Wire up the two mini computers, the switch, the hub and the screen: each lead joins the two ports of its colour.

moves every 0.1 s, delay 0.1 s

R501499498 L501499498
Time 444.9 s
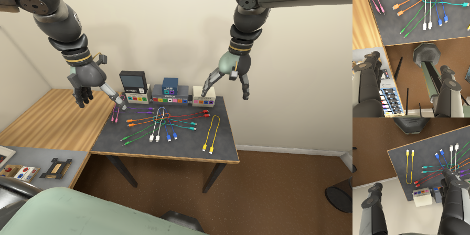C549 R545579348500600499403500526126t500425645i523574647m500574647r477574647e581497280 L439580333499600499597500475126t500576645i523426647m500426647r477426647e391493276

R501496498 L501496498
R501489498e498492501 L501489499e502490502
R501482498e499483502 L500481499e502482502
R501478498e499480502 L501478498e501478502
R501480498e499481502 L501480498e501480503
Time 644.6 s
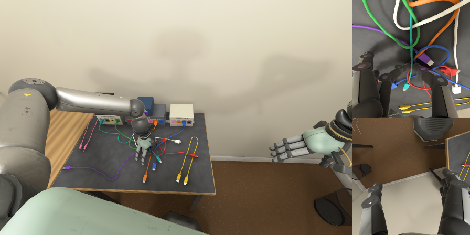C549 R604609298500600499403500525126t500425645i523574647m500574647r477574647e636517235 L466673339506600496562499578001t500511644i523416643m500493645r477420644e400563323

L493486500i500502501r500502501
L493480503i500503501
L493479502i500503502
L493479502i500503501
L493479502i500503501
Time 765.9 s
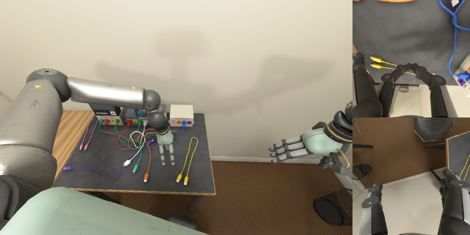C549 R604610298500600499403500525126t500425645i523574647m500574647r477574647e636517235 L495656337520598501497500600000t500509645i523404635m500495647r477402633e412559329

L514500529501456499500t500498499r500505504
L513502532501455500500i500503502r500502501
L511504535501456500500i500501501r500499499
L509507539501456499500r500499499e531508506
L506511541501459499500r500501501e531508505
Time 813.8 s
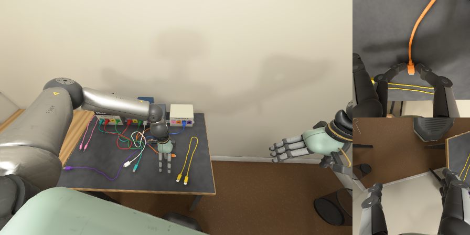C549 R604610298500600499403500525126t500425645i523574647m500574647r477574647e636517235 L493674333518598495521501598017t500518644i523397629m500484646r477398630e415567330

L496506497498500501500m500504500
L496504497t500496500m500499500
L496501497t500498499m500504498
L496492499t500494498i500502502m500510496r500502501
L499483503t500490496i500505505m500517493r500505504
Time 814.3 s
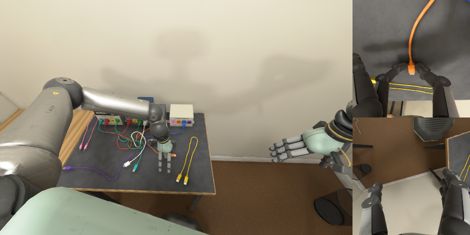C549 R604610298500600499403500525126t500425645i523574647m500574647r477574647e636517235 L493673333517598495521502598014t500517645i523397629m500485647r477398630e415566329

L503481516500498500500t500491496i500508506m500515494r500508506
L506485530500496500500t500494498i500507506m500508497r500507505
L506490537500495500500t500496498i500506505m500506498
L506494539501495500500i500507505e516494506
L505496539501495500500i500504503
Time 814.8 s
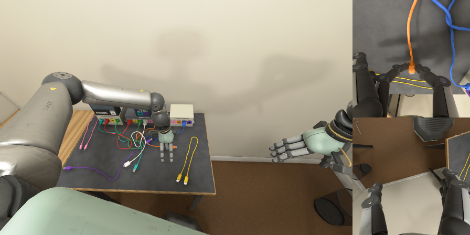C549 R604610298500600499403500525126t500425645i523574647m500574647r477574647e636517235 L494666344517598495516503599012t500516645i523405636m500487646r477412641e417562331

L504496538501495500500
L502496532501496500500i500501500
L500497524i500500499
L499498514
Li500504502
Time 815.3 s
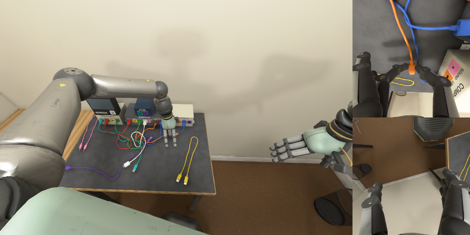C549 R604609298500600499403500525126t500425645i523574647m500574647r477574647e636517234 L497664362517598496509502600012t500517644i523411640m500487646r477414642e425560333

Li500507504
hold
L499500499
L499504501t500496499i500501500m500505499r500494496
L499508502t500497499i500498499m500504499r500493495
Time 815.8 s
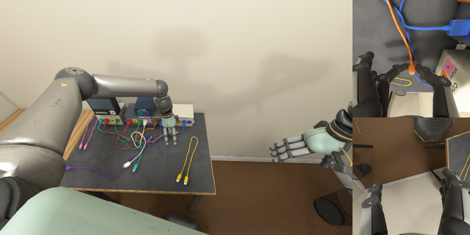C549 R604609298500600499403500525126t500425645i523574647m500574647r477574647e636517234 L497664364517598497509502600012t500517644i523416642m500487646r477414642e425560333

L499510501i500496498m500504499r500493495
L499510500i500495497r500494495
L499510499i500496497
L499510499i500496498r500494496
L499507499
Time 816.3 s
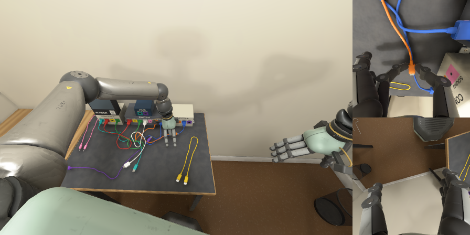C549 R604609298500600499403500525126t500425645i523574647m500574647r477574647e636517234 L497670365517598496509502600013t500517644i523413640m500487647r477410639e427564333

L499505499
L499504499
L499504499
L499504499
L499504499
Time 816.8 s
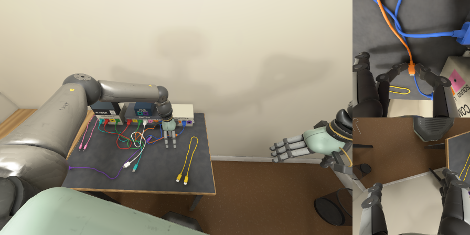C549 R604609298500600499403500525126t500425645i523574647m500574647r477574647e636517234 L497673365517598497509502600013t500516644i523409639m500486647r477406636e428565333

L499504500
L499505500m500506498
Li500501501m500507498r500500499
Lt500497499i500502501m500508497r500501500
Lr500501501
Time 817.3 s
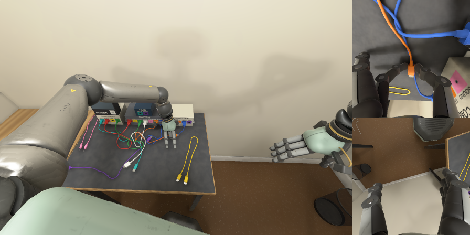C549 R604609298500600499403500525126t500425645i523574647m500574647r477574647e636517235 L497673365517598497509502600012t500516644i523409639m500486646r477406637e428566334

Li500502501
Lt500495499i500503501m500512496
Lt500489496m500521491
L498502499t500482492i500504502m500530484
L498501499i500505503m500530484r500501501
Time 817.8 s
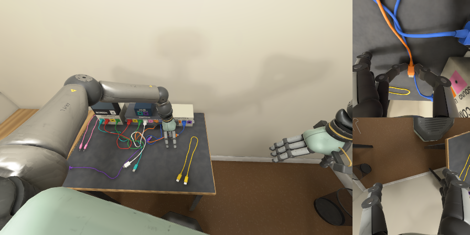C549 R604609298500600499403500525126t500425645i523574647m500574647r477574647e636517235 L497673365517598497508502600011t500515643i523414641m500486646r477408638e428566333

L499497499i500505503r500502501
L499485498500497500500i500505503r500503502
L499472499500492500500t500485493i500504502m500526487e494484500
L500467498498477501500t500491497i500504502m500517493r500504503
L500469497497463502500t500493498m500513495r500503502
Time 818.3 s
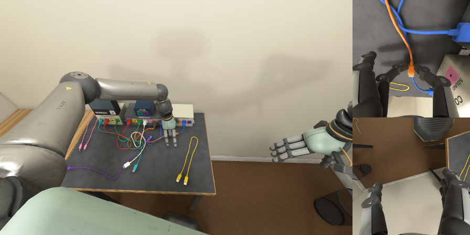C549 R604609298500600499403500525126t500425645i523574647m500574647r477574647e636517234 L496668365517599498503502600010t500515643i523420644m500487645r477411640e426563333

L502475497496457502500t500491497i500501500m500517493r500501501
L505481497496456502500t500488495m500520491r500499499
L508496496496456501500t500486494m500522489e512506503
L512509496496455501500t500484493m500525488e516512502
L515510503496456500500t500482492m500527486r500497498e520514502
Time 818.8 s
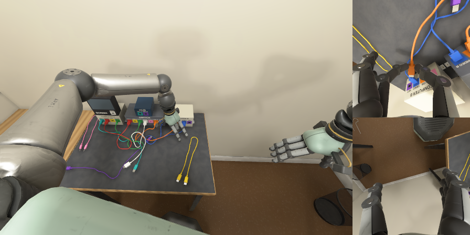C549 R604610298500600499403500525126t500425645i523574647m500574647r477574647e636517235 L499657364513599503431507572011t500516644i523423645m500488646r477414642e426562333

L516507511496458499500t500481491m500528485
L509509518497470499500
L503514521498483499500
L500509518500493499500t500483493m500525488
L499502511t500490496i500501501m500516493r500497498
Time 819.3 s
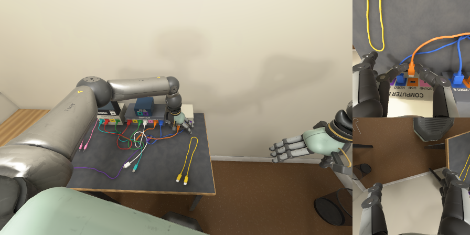C549 R604610298500600499403500525126t500425645i523574647m500574647r477574647e636517235 L505664371511599503402510517010t500515644i523422645m500488646r477415642e436569334

L498498505t500492497m500513495
Lm500513495
hold
Li500500499
L499500500
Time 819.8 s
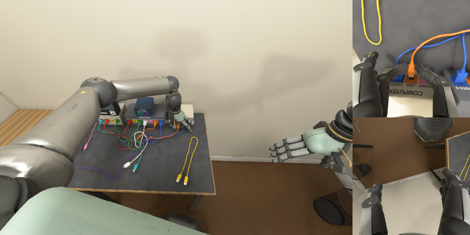C549 R604610298500600499403500525126t500425645i523574647m500574647r477574647e636517234 L505664374511599504402510516011t500516644i523423646m500487646r477415642e438569334

L500499502500499501500
L500499503501498502500
L500499504501498501500
L500499504t500493498i500499500m500512495
L499499504
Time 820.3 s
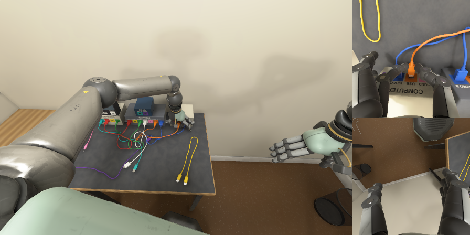C549 R604610298500600499403500525126t500425645i523574647m500574647r477574647e636517234 L505665376509599505401508513011t500516644i523423645m500487646r477415642e440569334

L499499504
L499499504t500490496m500514494
Lt500488495m500517492
Lt500487494m500520490
Lt500485494m500522489
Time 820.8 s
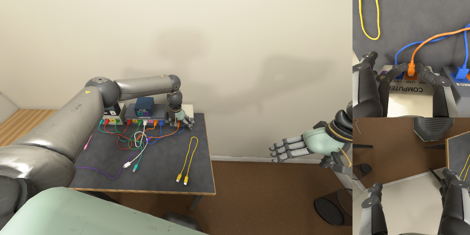C549 R604610298500600499403500525126t500425645i523574647m500574647r477574647e636517235 L505665377509599504401509513011t500516644i523422645m500488646r477415642e441569335

Lt500481491i500499500m500529484r500496498
L499499506501498501500t500473485m500539474
L499499509501497502500m500540473
L499499510t500472484i500501500m500540472r500499499
L499499510t500473485r500501501
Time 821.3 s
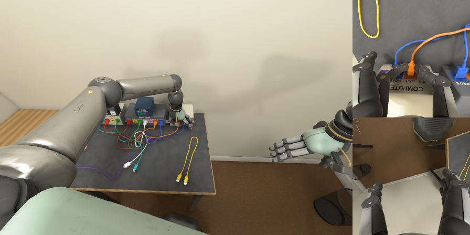C549 R604610298500600499403500525126t500425645i523574647m500574647r477574647e636517235 L505665378507600504401507512009t500515643i523421645m500488646r477411640e443569335

L499499505m500541472r500503501
L499500498
L499500498
Lr500505502
Lr500506503
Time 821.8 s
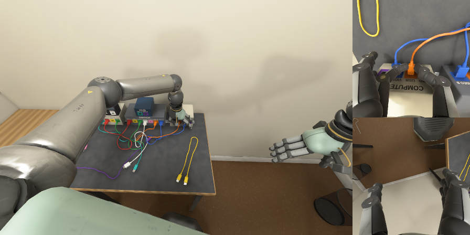C549 R604610298500600499403500525126t500425645i523574647m500574647r477574647e636517235 L505665378507600505401507511009t500514643i523422645m500488646r477415642e443569334

Lr500507503
Lt500472484m500543469
L498499502501502499500t500476488i500501501m500537476r500504502
L498499504502503498500t500482491i500504502m500530483r500505502
L498499504502503498500t500485494i500503502m500525487
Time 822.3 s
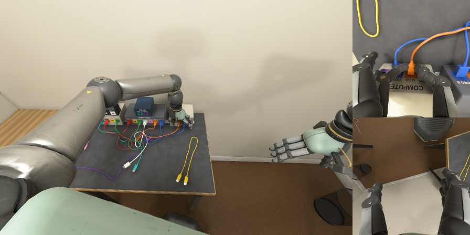C549 R604610298500600499403500525126t500425645i523574647m500574647r477574647e636517235 L505665378508600505401507513009t500514643i523422645m500488646r477422645e442569334

L498499505502502499500t500482491i500501500m500530483r500501501
L498500507t500478489i500499499m500534479r500499500
L498499509t500475487i500498499m500538475r500498499
L498499509501500500500t500472485m500542471
L499499508t500470482m500545466
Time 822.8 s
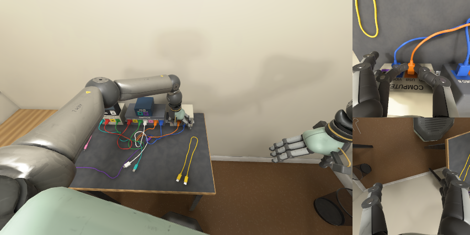C549 R604610298500600499403500525126t500425645i523574647m500574647r477574647e636517236 L505665380509599506402508516009t500514643i523424645m500488646r477424646e441569335

L499499503
L499500499r500499500
L499500498
hold
hold
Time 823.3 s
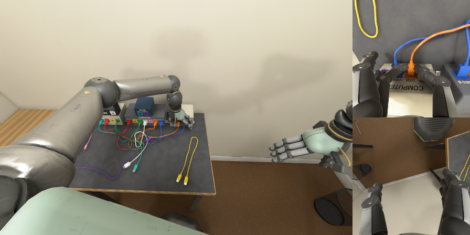C549 R604610298500600499403500525126t500425645i523574647m500574647r477574647e636517235 L505665378510599507402508516009t500514643i523423645m500488646r477422645e440569334

L499499500t500477488m500537477
L499499501t500492497m500514495
L499497501t500501500m500500501
L498493500m500499500
L497482495500501500500t500500499
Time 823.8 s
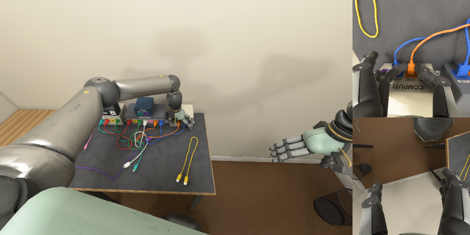C549 R604610298500600499403500525126t500425645i523574647m500574647r477574647e636517235 L505664379510599507402508516013t500516644i523423645m500486647r477422645e440569334

L493472487500503500500t500500499m500500499
L475475479500508502500t500504501i500492496m500496500r500492496e470483498
L455482474499512503500i500486492r500485491e458485495
L445491473499515503500i500486492m500496500r500481488e451491490
L441498473500516503500t500503501i500487491r500485490e450494486
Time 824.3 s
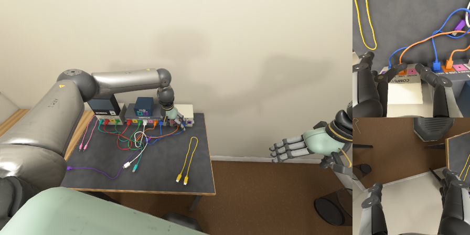C549 R604610298500600499403500525126t500425645i523574647m500574647r477574647e636517234 L491653370507600506405505530018t500518644i523414641m500483647r477413640e426562333

L442502473500515503500i500489493r500489492
L444504474500514503500i500492494r500494495
L454513478500510503500i500493495r500496497
L468519484
L484514491500501501500i500496496r500499499
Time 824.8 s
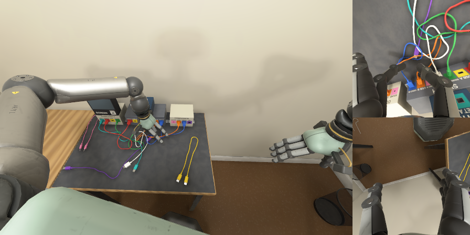C549 R604609298500600499403500525126t500425645i523574647m500574647r477574647e636517235 L463657357504600506414500551021t500520645i523401632m500481646r477398629e400560322

Li500497497
L500500499
Li500496497r500497497
L501501499500502499500
L505509499502508497500i500498498r500496496
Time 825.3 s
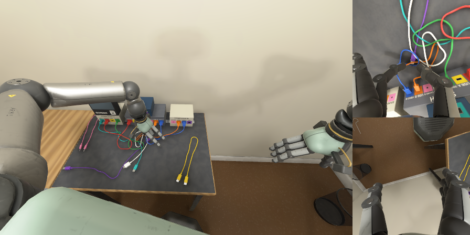C549 R604609298500600499403500525126t500425645i523574647m500574647r477574647e636517235 L461659356504600506415500552022t500520645i523399630m500481646r477401632e397562320

L509517499504514495500r500496496
L508519499504511496500
L503517499
L501513499
L499510499
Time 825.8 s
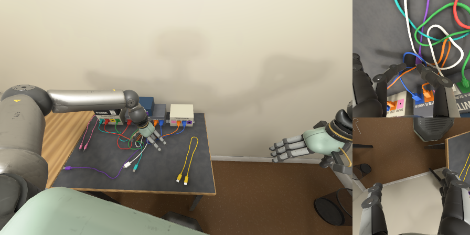C549 R604609298500600499403500525126t500425645i523574647m500574647r477574647e636517235 L464668356510599509423502564022t500520645i523397629m500481646r477400632e396566319

L497505499
L494502499
L492501500
L491502501
L492504501
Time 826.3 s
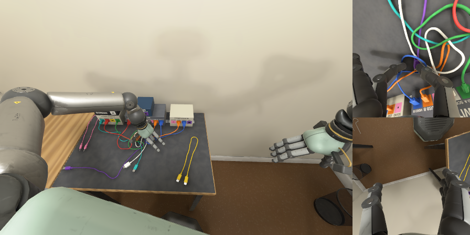C549 R604609298500600499403500525126t500425645i523574647m500574647r477574647e636517235 L462670356510599510423501564021t500520644i523397629m500481646r477400632e395567319

L493505501t500502501
L494505501
L496505501
L498504501
L499503500
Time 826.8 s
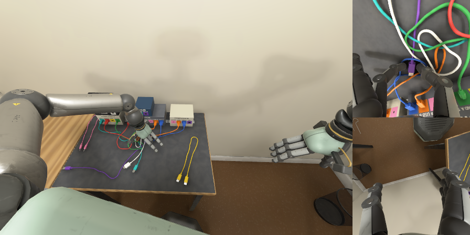C549 R604609298500600499403500525126t500425645i523574647m500574647r477574647e636517235 L459673357510599510423502564022t500521645i523397629m500481646r477400632e394568317

L500503499
hold
hold
L499505499t500497500m500503500r500497497
L499506499t500495500m500504500
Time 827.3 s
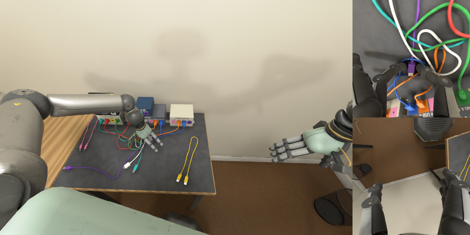C549 R604610298500600499403500525126t500425645i523574647m500574647r477574647e636517235 L459673358510599510423501564022t500520645i523397629m500481646r477400632e394568318

L499506498
L499506497t500496500m500504500
L499506496t500496500m500504500
Lm500505500
L500504495t500496500m500505500
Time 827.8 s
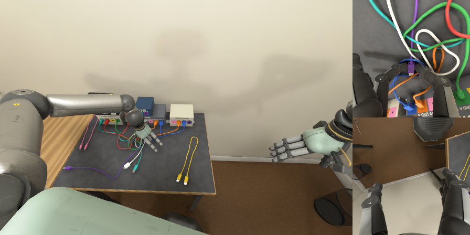C549 R604610298500600499403500525126t500425645i523574647m500574647r477574647e636517235 L459673358510599511423500564014t500517645i523397629m500485647r477401632e394568318

L500502495498502499500m500499500
L501501495499511499500t500495498i500501501m500507497r500497497e502496502
L502499494499520499500t500487495i500505504m500519491r500499499
L504495494499524499500t500481491i500506505m500530484r500502502
L504490497500524500500t500480491i500506505m500531483r500505504
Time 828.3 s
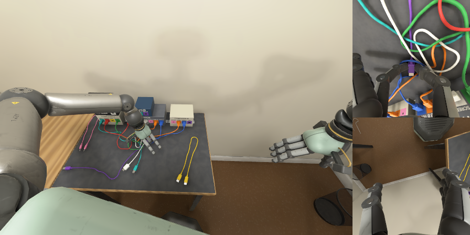C549 R604610298500600499403500525126t500425645i523574647m500574647r477574647e636517235 L459673356512599507437502578010t500515644i523400631m500488646r477402633e394567317

L507484498500520500500i500506505r500506504
L511480498500514500500i500506505r500506504
L519478498500509500500t500486494i500507505m500522489r500505504
L522480497500505500500t500492497i500507504m500514494r500507504
L516487498i500504503
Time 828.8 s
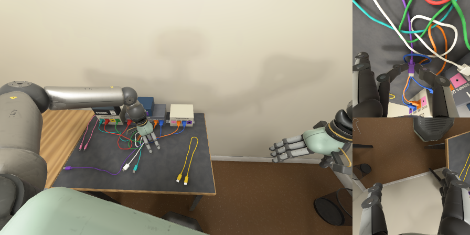C549 R604609298500600499403500525126t500425645i523574647m500574647r477574647e636517235 L466664355514599504462502593009t500515644i523409639m500488646r477410639e396563319

Li500505503r500504502
Li500505503r500504502
Li500502501r500505502
Li500502501
Lr500504502
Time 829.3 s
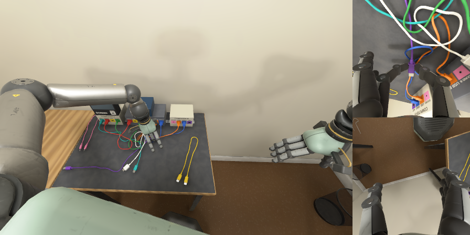C549 R604610298500600499403500525126t500425645i523574647m500574647r477574647e636517235 L469662355514599504463502593010t500515645i523415642m500488646r477419644e398562321

hold
L507499498500499500500
L520499496500496500500i500502501r500502500
L531500494500490500500
L538500493499484501500e533504517
L541499493499480501500e536502517
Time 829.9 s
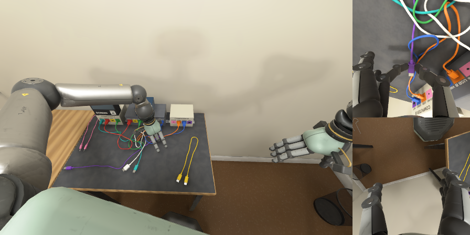C549 R604610298500600499403500525126t500425645i523574647m500574647r477574647e636517235 L477662354513599504456502590010t500515645i523417643m500488646r477423645e403564324

L542499494499477501500t500490496i500501500m500516493r500499500
L542499495499475501500t500488495m500519491
L542499498499473501500t500486494i500502500m500522490
L541499501500473500500t500484493i500503501m500525488
L541499503500474500500t500482491i500503501m500527485e546504507
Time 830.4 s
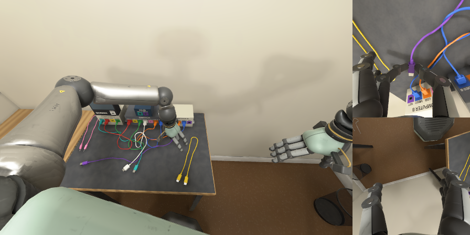C549 R604610298500600499403500525126t500425645i523574647m500574647r477574647e636517235 L499662351508599507422503562010t500515644i523419644m500488646r477422645e425567332

L539499507499474500500t500480490m500530483e549495506
L537498513499475500500e549494503
L529497522499478500500t500481491
L519497532500479499500t500483493i500501501m500527486
L509500536500484499500t500489496i500502501m500518492r500501501
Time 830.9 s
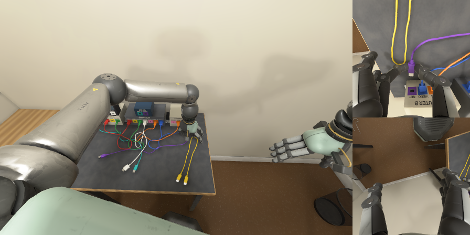C549 R604610298500600499403500525126t500425645i523574647m500574647r477574647e636517235 L520662358504600508402502519009t500515644i523422645m500488646r477422645e450566335

L502505532500492500500t500491496i500501501m500516493
L500506525501497500500t500491497m500514494
L499502516
L499499508
L499498503
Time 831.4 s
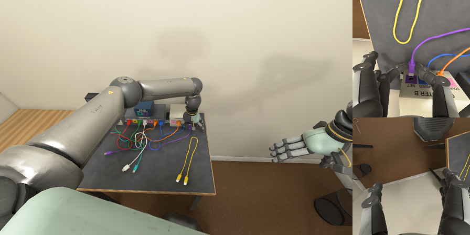C549 R604610298500600499403500525126t500425645i523574647m500574647r477574647e636517234 L523664373503600508400502503010t500516645i523423646m500488646r477423646e460568333

hold
hold
L499499499
L499499500501499500500
L499500501502498499500
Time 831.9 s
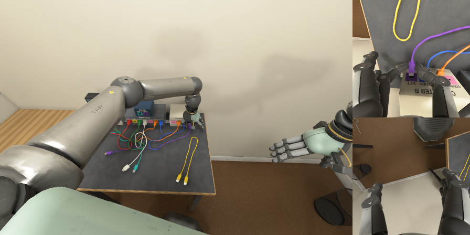C549 R604610298500600499403500525126t500425645i523574647m500574647r477574647e636517234 L523664374503600508400503503010t500516645i523423646m500488646r477423646e461568333

L499501502502499499500
L498500503501499500500
L498499505
L499499506
L499499505
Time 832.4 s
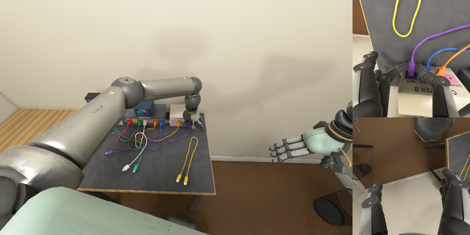C549 R604610298500600499403500525126t500425645i523574647m500574647r477574647e636517234 L523665376503599510400503501010t500516645i523423646m500488646r477423646e461568333

Lt500489496m500515493r500499499
Lt500487494i500499499m500519491
Lt500485493m500521489
Lt500483492m500524487
L499499502501501500500t500476488i500499499m500535478r500499500
L498499505502502500500t500472484i500499500m500541472
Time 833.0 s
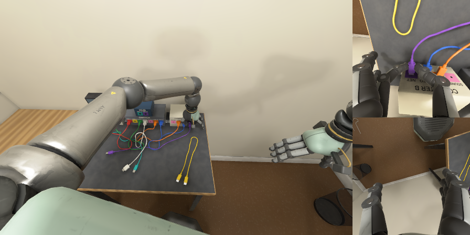C549 R604610298500600499403500525126t500425645i523574647m500574647r477574647e636517235 L523665377503599510400503501009t500515644i523422645m500488646r477422645e462568333

L498499506m500541471
L498499507t500471484r500501500
L498500505t500472484i500501500
L499500501
L499499500
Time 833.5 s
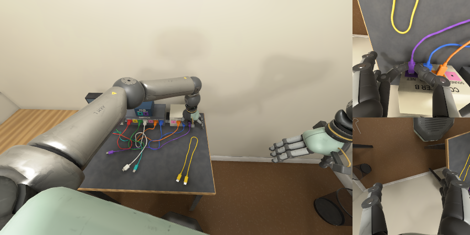C549 R604610298500600499403500525126t500425645i523574647m500574647r477574647e636517235 L523665379503599511400503503008t500514644i523422645m500489646r477422645e463568333

L499499500
hold
hold
L499499500t500485493m500523488
L499499499t500499500m500501500
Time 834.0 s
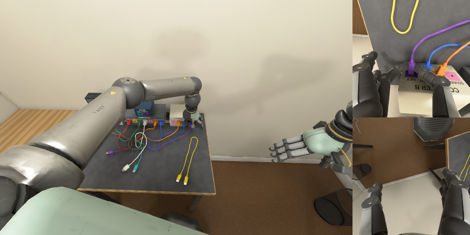C549 R604610298500600499403500525126t500425645i523574647m500574647r477574647e636517235 L523665378503599511400503503008t500514644i523422645m500489646r477422645e462568333

L500499499t500501500m500499500
L501499499
Lt500500499
L500500499500501500500t500500499m500499500
L499501499500504500500t500502499m500497500
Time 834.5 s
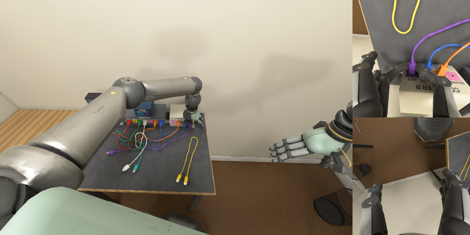C549 R604610298500600499403500525126t500425645i523574647m500574647r477574647e636517235 L523665378503599512400503503013t500517644i523422645m500487646r477422645e462568333

L498502498500507501500t500502500
L498502498500505501500t500502500
L498501499
Lt500502500
Lt500502500
Lt500504501i500475484m500501500r500475484
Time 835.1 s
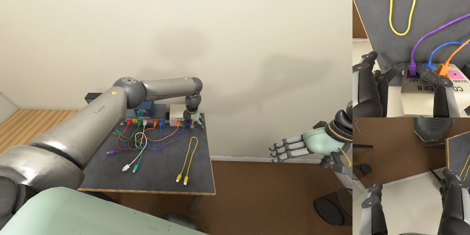C549 R604610298500600499403500525126t500425645i523574647m500574647r477574647e636517235 L523665378503599511401502510017t500519643i523422645m500484646r477422645e463568333

L496501499m500504500
L495501499
L495502499m500504500
L495502499t500504502i500498498m500504500
Lm500505500
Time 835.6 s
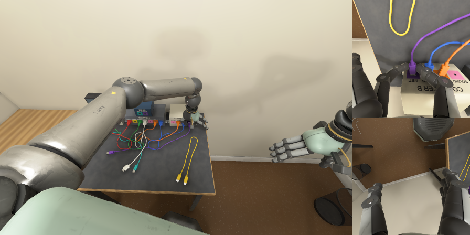C549 R604610298500600499403500525126t500425645i523574647m500574647r477574647e636517235 L523665378503599511401502510013t500518643i523398629m500488647r477398629e462568333

L495501500t500492498i500502502m500517492r500502502
L495501503t500480491i500505504m500534478r500505504
L496500506t500470483i500506505m500544464r500506505
L496499508t500472484i500506505m500543466r500506505
L496498510t500471484i500506505m500544466r500506505
L496499512i500507505r500507505
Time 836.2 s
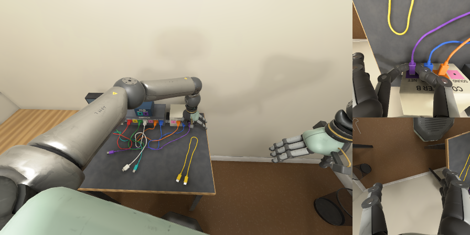C549 R604610298500600499403500525126t500425645i523574647m500574647r477574647e636517235 L523665379503599511401502510008t500516642i523403634m500490646r477403634e463568333

L497499512i500507505r500507505
Li500507504r500507504
Li500507504r500507504
L497499504i500507504r500507504
L498499498i500507504r500507504
